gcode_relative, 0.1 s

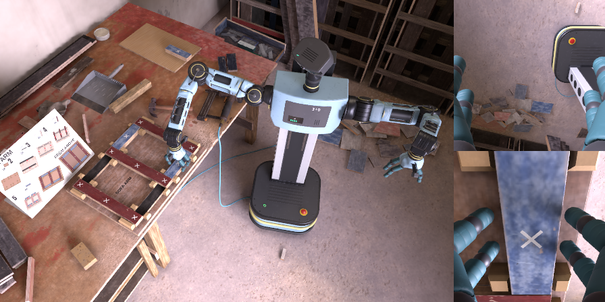R 306 -566 844, 0 0 -100, 34 94 0, 64, tips 19 -40 131, 19 40 131, -19 40 131, -19 -39 131. L 310 421 1043, 0 0 -100, 0 -100 0, 112, tips 19 66 131, 19 -66 131, -19 -66 131, -19 66 131. Base. Camera 1282 -118 2382, -57 -12 -81, -19 98 -1

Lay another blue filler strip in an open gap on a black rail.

T1 G91 G1 X0.4 Y-0.1 Z3.2 A0.0 B0.0 C0.0 S63.5
